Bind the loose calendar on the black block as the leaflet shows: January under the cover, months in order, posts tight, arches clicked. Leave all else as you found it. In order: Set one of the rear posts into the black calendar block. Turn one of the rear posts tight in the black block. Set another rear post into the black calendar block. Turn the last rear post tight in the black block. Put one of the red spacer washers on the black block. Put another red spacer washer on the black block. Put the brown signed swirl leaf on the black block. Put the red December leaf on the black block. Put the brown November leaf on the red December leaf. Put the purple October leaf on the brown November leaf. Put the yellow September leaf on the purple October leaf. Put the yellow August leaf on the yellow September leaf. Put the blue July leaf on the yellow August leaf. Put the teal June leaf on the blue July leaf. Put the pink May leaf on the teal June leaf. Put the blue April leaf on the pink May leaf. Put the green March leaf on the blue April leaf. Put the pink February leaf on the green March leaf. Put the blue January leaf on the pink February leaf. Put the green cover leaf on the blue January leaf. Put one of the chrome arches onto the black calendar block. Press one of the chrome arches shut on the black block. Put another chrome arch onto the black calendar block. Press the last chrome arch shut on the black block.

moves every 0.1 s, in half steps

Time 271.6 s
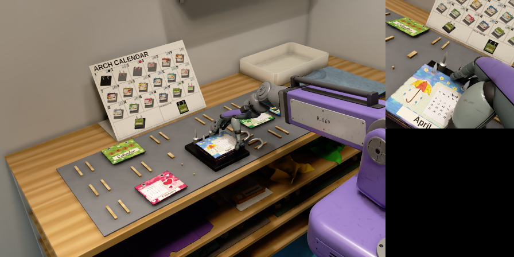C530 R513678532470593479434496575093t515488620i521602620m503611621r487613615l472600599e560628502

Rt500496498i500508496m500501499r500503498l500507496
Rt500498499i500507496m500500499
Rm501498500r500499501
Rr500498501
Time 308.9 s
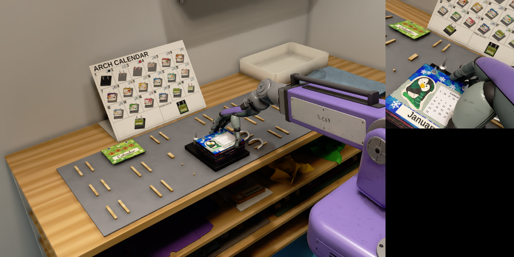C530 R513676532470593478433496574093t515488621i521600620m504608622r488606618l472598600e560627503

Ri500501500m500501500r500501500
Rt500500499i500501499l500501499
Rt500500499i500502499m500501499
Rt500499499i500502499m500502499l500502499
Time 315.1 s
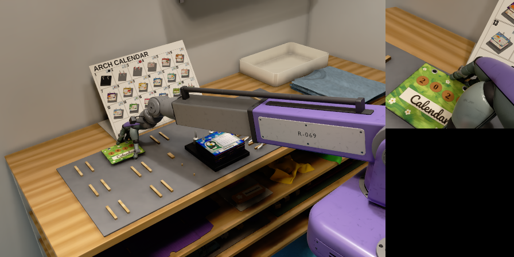C530 R427689543470593479437497577093t517488621i521600620m504608622r487606618l472598600e481639518

R502486501
R507472499
R527456496t497505500i499500500
R553444493i500501500r501494502
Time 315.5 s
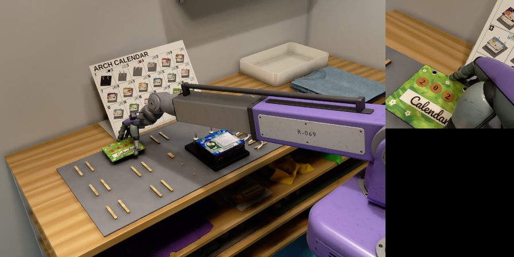C530 R429684542471593479437498577093t516488621i521599620m504608622r487606618l472598600e483635517

R580444489501498503500
R598452489t497504500m501496501
R606460487
R607464487500498500500r501494502
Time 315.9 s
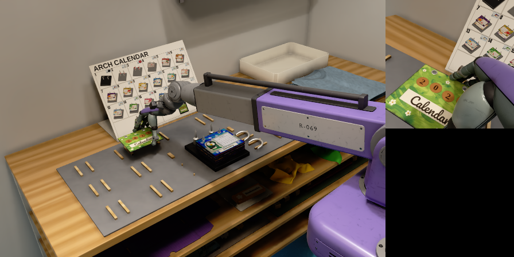C530 R447674540469593479436496577093t516488621i521600620m504608622r487606618l472598600e501626514

R608468486
R610472487497496501500
R612476487
R612480487500498500500
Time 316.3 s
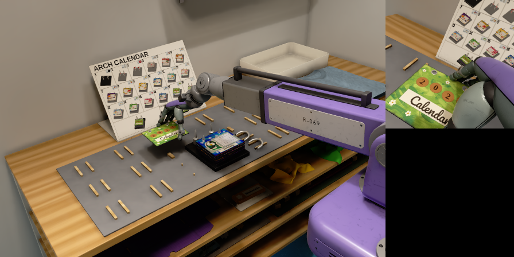C530 R470668537469593478435496576093t516488621i521600620m504608622r488606618l472598600e522621510

R610484487500498500500
R610488487
R613492486500498500500
R613500486500496500500
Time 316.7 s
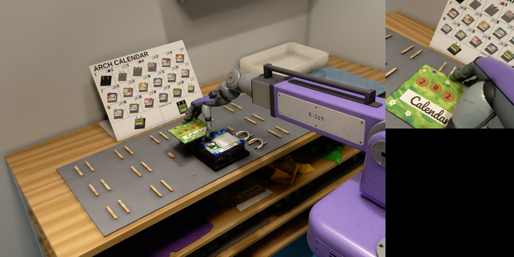C530 R493666534469592478434495575093t516488621i521600620m504608622r488606618l472598600e543619506

R605508488
R590516490
R566518493500498500500
R540514496
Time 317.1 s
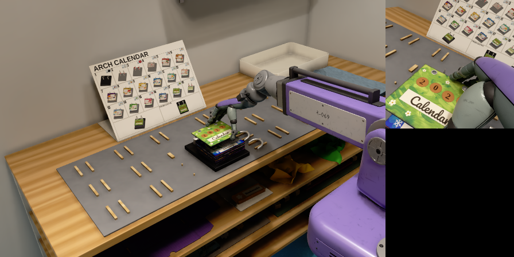C530 R511669532469592478433495574093t516488621i521600620m504608622r488606618l472598600e559621503

R519506498
R507502499
hold
hold
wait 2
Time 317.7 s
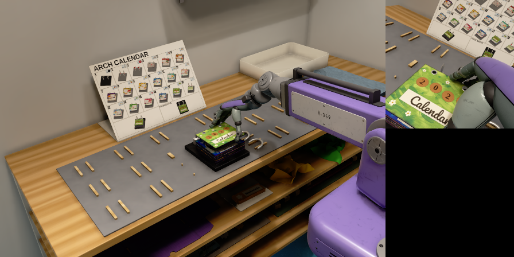C530 R513670532469592478433495574093t516488621i521600620m504608622r488606618l472598600e561622502

hold
R500500500
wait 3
R500504500
R497510501500502500500
R499514502
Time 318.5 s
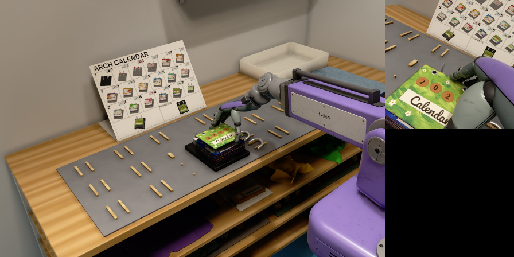C530 R513671532469592478433495574093t516488621i521600620m504608622r488606618l472598600e560623503

R500514500
R503516499
R503516499
hold
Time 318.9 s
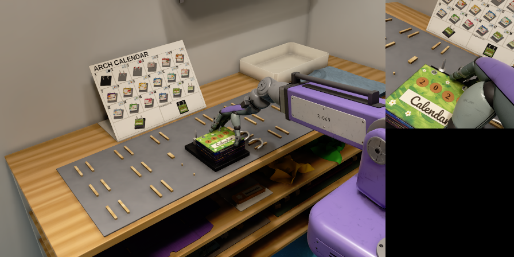C530 R513675532469592478433495574093t516488621i521600620m504608622r488606618l472598600e560626503

hold
hold
R501500498t499503501m500497501r500495502l500499501
Rt500501500m500499500r500498501l500500501
Rt500500499m500501500r500501500l500501500
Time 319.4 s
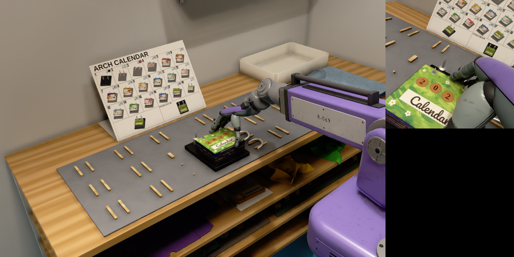C530 R513675532469592478433495574093t516488621i521600620m504608622r487607619l472598600e560627502

Rt500499499i500501499m500501499l500502499
Rm500501499r500501500l500503498
Rt499499499i500502499m500501499
Rt499497498i500503499m500503498r500503499l500503498
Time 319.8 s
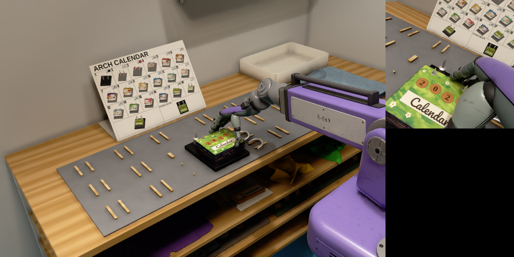C530 R513675532469592478433495574093t516486620i521601620m504609621r487608618l472601599e560627502

Rt499496498i500507497m500504498r500506496l500504498
Ri500509495m500502499
Rt500499500i500506496r500504497l500504497
R502498501r500499500l499504497
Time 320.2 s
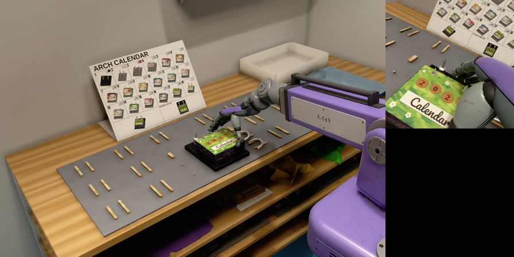C530 R513675532469592478433495574093t515483618i522610616m504612619r487614615l472605596e560627502

R502492501
R500484500
R501474498
R501466498
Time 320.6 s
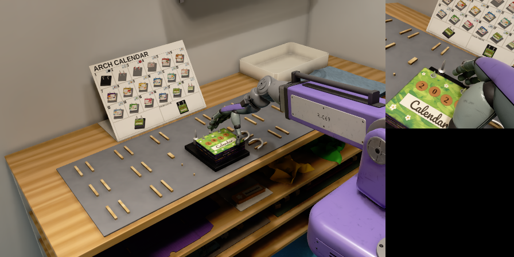C530 R513672532469592478433495574093t515483618i522610615m504612619r487612615l471608594e560624502

R502468501
R502478501
hold
R500496500
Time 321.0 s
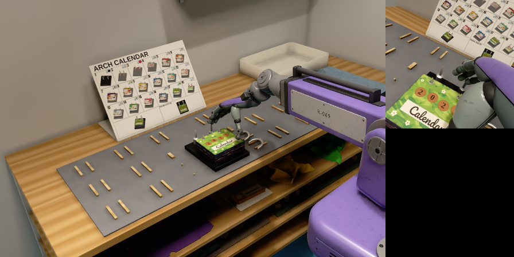C530 R513668532469592478433495574093t515483618i522610615m504612619r487612615l471608594e560621502

hold
hold
R503498499
hold
hold
hold
R503498499
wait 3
Rm500499500
Rt500502501i498498501m500488502r500493503l500499500
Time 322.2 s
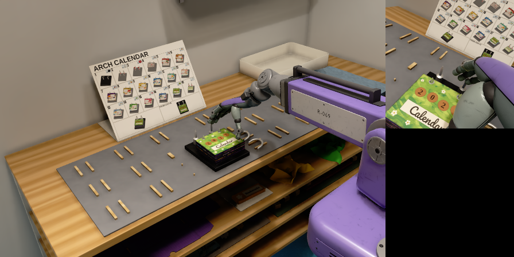C530 R513668532469592478433495574093t515483618i521610615m504611619r487612615l471608594e560620502

Rt500504503i496496503m500458498r500470504l501483508
Rt500506503i495494503m501438483r501439490l504456508
Rt500506503m502441468r503431465l508435489
Ri498497501r504453464l509445470
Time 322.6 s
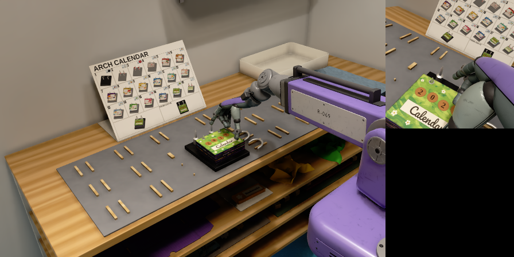C530 R513668532469592478433495574070t515489622i516604618m505544599r489542598l477551597e560620502

Rl507469470
Rm501496493
Rr500499497
R505498503500494500500t500503500i500497501r500499494l501499497
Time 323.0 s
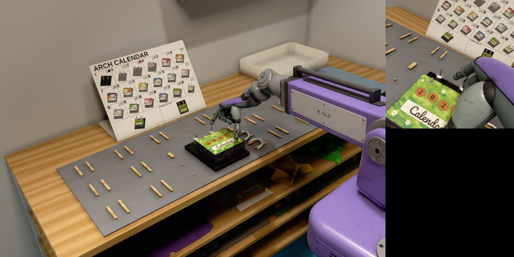C530 R513668532469592478433495574065t515490622i516604618m506536588r491532583l482533572e560620502

R512494506502486496500t500507500i499494502m500500499
R527494514508468493500t500510500i499491503l500500499
R545496523513448491500t500510499i500492502
R561502531517430489500t500509497i500492502
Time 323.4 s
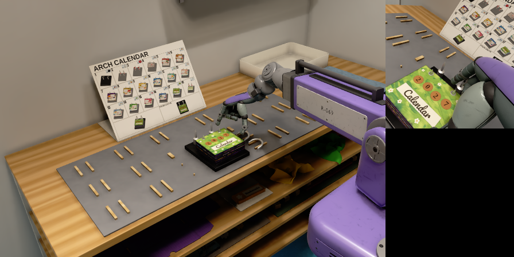C530 R520667536480595477415495552048t515502622i515594621m506536587r491532579l482532570e563619510

R568508535521420490500t500511490i500491495
R571518536524416492500t500510487i500490489
R574530535525414495500t501509488i501490484
R571542532523418498500t501509492i502491488
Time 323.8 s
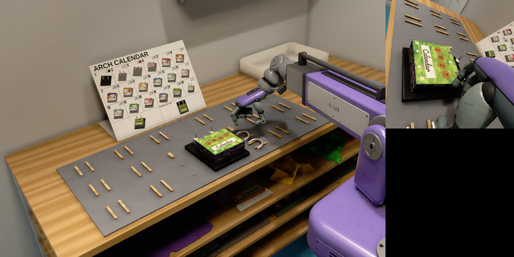C530 R535672543496599488400495494029t516515608i516581609m506536587r491532579l482532570e570620529

R568552530521424502500t501509495i501490494
R555552524519438503500t501510497i501490498
R535542515511460501500t501511498i501491499
R519526507504480500500t501509499
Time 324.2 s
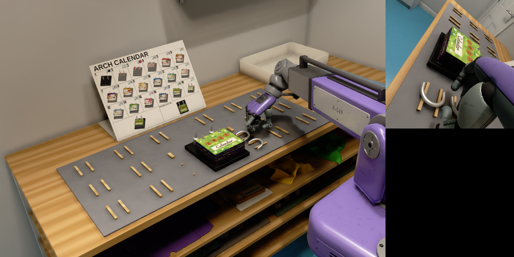C530 R545682548496600497410496457011t517527604i517569605m506536587r491532579l482532570e575628540

Ri501495499
Rt500499500i501495500
Rt500498500
Rt500501500i500498500
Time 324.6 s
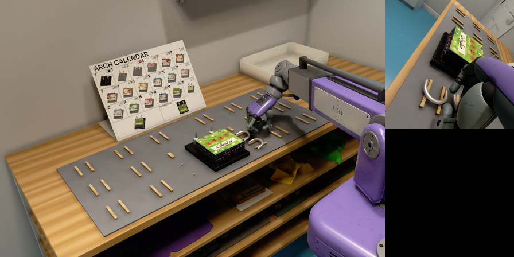C530 R545683548497600498410496456006t518529604i518564605m506536587r491532579l482532570e575629541

Rt500500499i500498499r500499499
Rt500503499i500496498m500499497r500499496l501500498
Rt500501500i500500499m500501500r500499499l500500501
Ri500501500m500500501l500500501
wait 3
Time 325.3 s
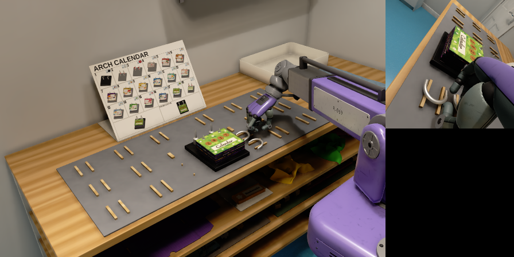C530 R545682548497600498410496456004t518531604i518563604m506536587r491531578l482532570e575629541

R499508497502498501500
R501518494
R503530490
R504538488500498500500
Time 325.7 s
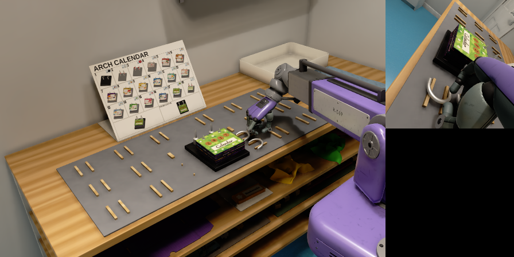C530 R545686547496600498411496455004t518531604i518563604m506536587r491531578l482532570e575632540

R503538490
R500530496
R501520498
R501512498
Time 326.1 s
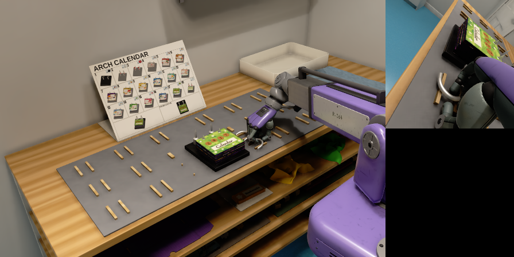C530 R546693546496600498411496454004t518531604i518563604m506536587r491531578l482532570e575638539

hold
hold
Rt500502500i500499500
Rt500505500i500496499
hold
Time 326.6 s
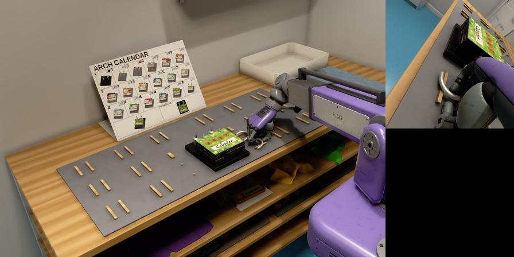C530 R546694546496600498411496454001t518533604i518562604m506536587r491531578l482532570e575639539

Rt500504500i501496499
Ri501496499
Rt500502500i501496500
Rt500502500i500496500
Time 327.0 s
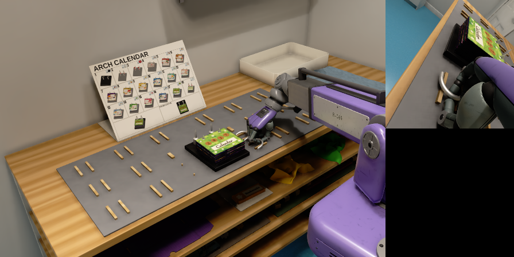C530 R546694546496600498411496454000t518537604i520557603m506536587r491531578l482532570e575639539

Rt500503500i500496499
Rt500503500
Rt501503498i501496498m500500499
Rt502511492i503489492m500499497r500499496l501500498
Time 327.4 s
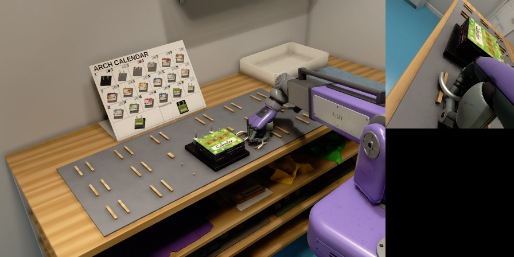C530 R546694546496600498411496454000t518539604i520554603m506536587r491531578l482532570e575639539

Rt503518486i504483486m500498496l502499496
Rt503518486i504484485m500498496r501499496
Rt503520485i504483485m500498496r501499496l502500496
Rm500498496r500499496l502500496
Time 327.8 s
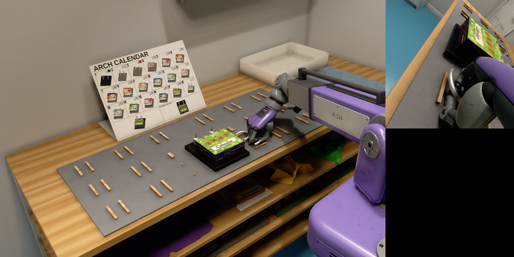C530 R546694546496600498411496454000t518543602i520551601m506533581r492530574l483531565e575639539

Rm500499496r500499496l501499496
Rm500499496r500499496l500499496
Rt503520484m500499496r500499496l500499496
R500492500t502517488i503486488m500499496r500499496
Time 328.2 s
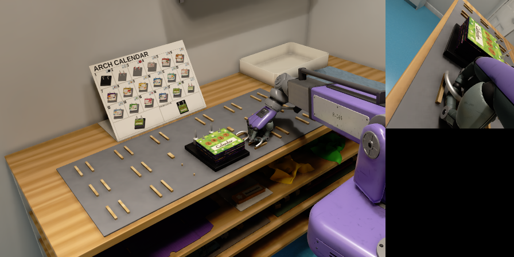C530 R546694546496600498411496454000t518543602i520551601m507532576r492529570l483530560e575639539

R500480500t502514490i503488490m500499496r500499496l501501498
R503464499t502512493i502490492r500500496
R503450499t502510494i502491493m500500497l500501499
R501448498t502509495i502492494m500501498r500500497
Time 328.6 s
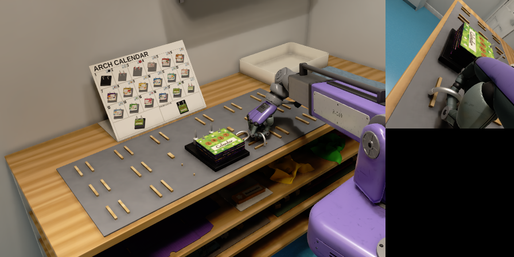C530 R546687546496600498411496454000t517543602i520551602m507531572r492528566l484531557e576633539

R501456498t502508495r500500497
R501472498i502493495m500501498
Rt502508495
Rt502507496r500501498
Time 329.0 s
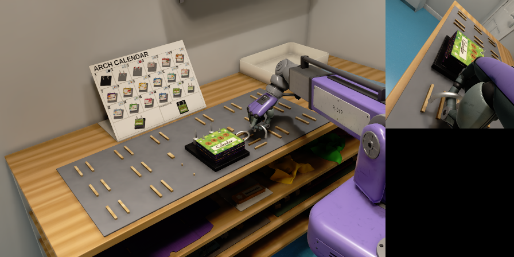C530 R546681546496600498411496454000t517542603i520551602m507532570r492528565l483531557e576628539

hold
Ri501494496
R498498499
R492490498
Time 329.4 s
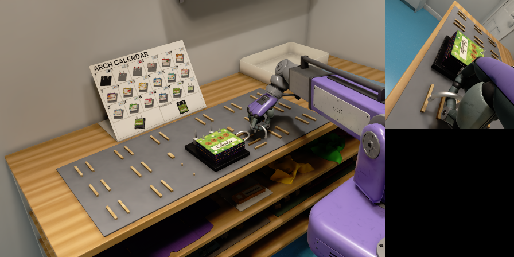C530 R546681546496600498411496454000t517542603i521551602m507532570r492529564l483531557e575628539

R481482497500502500500
R458472494499504497500
R437462492497506496500
R418458490496508495500
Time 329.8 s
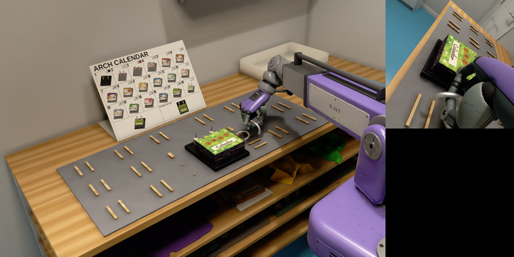C530 R537676545498600497410497456000t517542603i521551602m507532570r492529564l483531557e568623538

R406462486496510495500
R399466487496510495500
R399472487496510495500
R399480487496510495500
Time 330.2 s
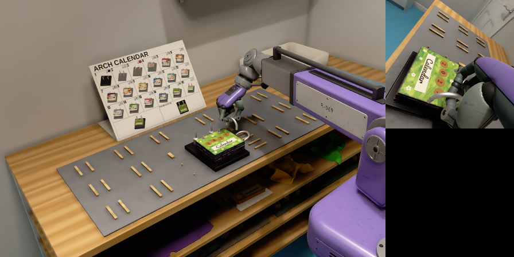C530 R517669542502600494407500463000t517542603i521551602m507532570r492529564l483531557e550617536

R397488486496510495500
R404496487496510495500
R418504490495510497500
R441508492
